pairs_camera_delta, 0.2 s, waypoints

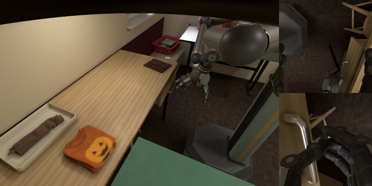R 301 -40 1251, -45 52 72, 78 62 4, 0, tips 0 -5 143, 23 5 146, 0 9 148, -23 4 146. L 282 -2 837, -14 72 68, -89 -39 23, 126, tips 0 76 145, 23 -74 147, 0 -74 146, -23 -74 146. Base. Camera 1446, 1 -77 -64

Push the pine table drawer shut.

R: position x=-6 y=-2 z=+2 rotation rx=+0.1 ry=-0.3 rz=+0.4 thumb thumb_x=+0 thumb_y=+0 thumb_z=+0 index index_x=+0 index_y=+0 index_z=+0 middle middle_x=+0 middle_y=-4 middle_z=-1 ring ring_x=+0 ring_y=+0 ring_z=+0 | L: position x=+0 y=+0 z=+0 thumb thumb_x=+0 thumb_y=+0 thumb_z=+0 index index_x=+0 index_y=+0 index_z=+0 middle middle_x=+0 middle_y=+0 middle_z=+0 ring ring_x=+0 ring_y=+0 ring_z=+0 | base forward=+0 left=+0 turn_left=+0.0
